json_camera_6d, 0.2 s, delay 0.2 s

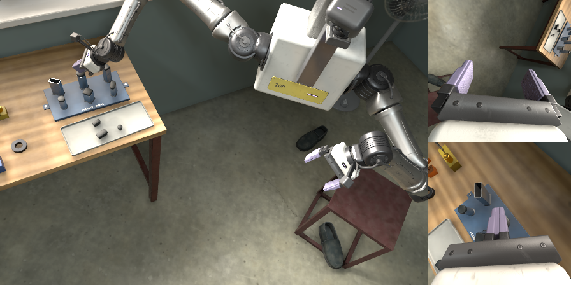R -519 -288 1314, -85 25 46, 2 -86 52, 0. L 313 88 1021, -69 41 60, -56 -82 -8, 94. Camera 1175, 16 -51 -85
{"right": {"position": [-0.519, -0.288, 1.314], "rotation": [-0.523, -0.452, -0.722, 0.024, -0.855, 0.518], "gripper": 0.000}, "left": {"position": [0.313, 0.088, 1.021], "rotation": [-0.461, 0.390, -0.797, -0.560, -0.825, -0.080], "gripper": 0.094}}

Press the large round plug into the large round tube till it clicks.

{"right": {"position": [-0.522, -0.275, 1.326], "rotation": [-0.538, -0.442, -0.717, 0.005, -0.853, 0.522], "gripper": 0.000}, "left": {"position": [0.313, 0.088, 1.021], "rotation": [-0.460, 0.391, -0.797, -0.560, -0.824, -0.081], "gripper": 0.094}}
